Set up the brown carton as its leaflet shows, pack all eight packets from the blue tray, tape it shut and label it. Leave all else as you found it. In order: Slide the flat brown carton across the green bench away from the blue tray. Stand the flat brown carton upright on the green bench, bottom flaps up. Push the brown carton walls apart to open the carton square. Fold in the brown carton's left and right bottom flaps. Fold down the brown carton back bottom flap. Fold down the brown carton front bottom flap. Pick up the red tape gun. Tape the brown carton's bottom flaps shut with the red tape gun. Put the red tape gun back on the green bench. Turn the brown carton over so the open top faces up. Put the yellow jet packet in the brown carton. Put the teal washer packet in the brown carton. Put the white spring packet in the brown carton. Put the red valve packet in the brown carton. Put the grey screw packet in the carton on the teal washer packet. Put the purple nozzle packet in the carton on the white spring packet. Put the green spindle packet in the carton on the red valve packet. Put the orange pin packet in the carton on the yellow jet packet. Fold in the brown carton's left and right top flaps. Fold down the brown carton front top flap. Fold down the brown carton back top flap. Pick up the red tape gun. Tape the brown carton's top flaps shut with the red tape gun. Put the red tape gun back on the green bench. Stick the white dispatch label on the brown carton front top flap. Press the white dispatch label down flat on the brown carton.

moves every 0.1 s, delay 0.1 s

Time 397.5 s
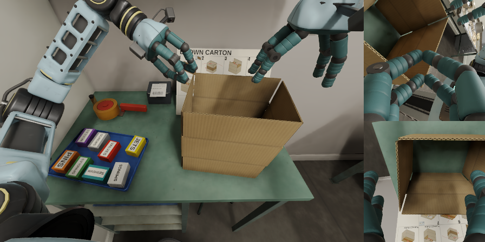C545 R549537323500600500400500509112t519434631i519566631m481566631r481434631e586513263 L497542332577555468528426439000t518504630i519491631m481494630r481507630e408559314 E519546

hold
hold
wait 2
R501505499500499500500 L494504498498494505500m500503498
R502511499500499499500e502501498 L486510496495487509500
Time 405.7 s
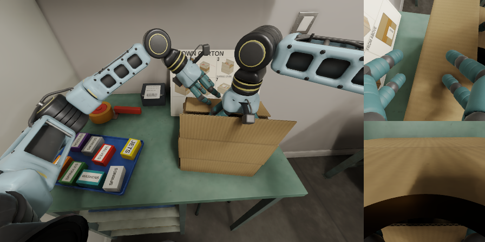C545 R533580325500600500400500510112t518433630i519566631m481567631r481434631e588525271 L521573356571570498511486402052t518534631i519466631m481466631r481535631e423565320 E518546

L506514499
Rt500501501i500500501r500500501 L504508498496499501500
Lr500503501
hold
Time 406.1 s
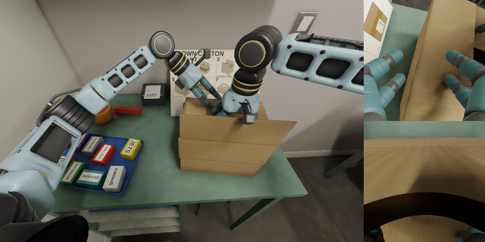C545 R533580325500600500400500510112t518433631i519566631m481566631r481433631e588525271 L522575356571570492512477403052t518534631i519466631m481466631r481536630e426566320 E518546

Rt500502501m500501499r500501500 L503506499r500502502
hold
Lr500501502
hold
R502493500
R502478500i500500499e497490496 Lr500500502
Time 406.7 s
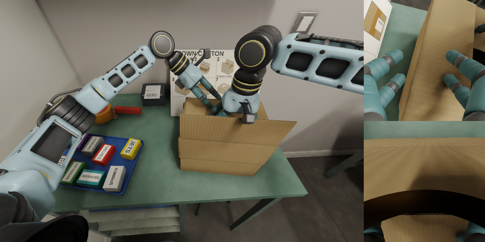C545 R533580325501600500400501510112t519434631i519566631m481567631r481434631e588525271 L522575356570570492512477403052t518534631i519466631m481466631r481536631e426566320 E518546

R502458500t500502500e494483494
R502441499t500501500m500499501e490478493 Lr500499501
R501433493t500499500e489476491 Lr500497501
R499434485e491476489 Lr500496501
